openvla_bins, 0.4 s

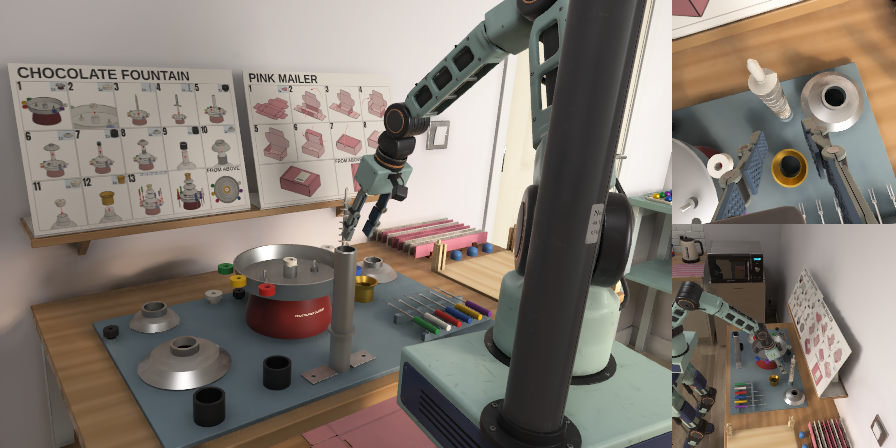R 51 10 1213, -30 74 60, 81 -13 57, 46. Base. Camera 1358, 5 -95 -29

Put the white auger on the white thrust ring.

121 129 138 128 128 128 84 128 128 128
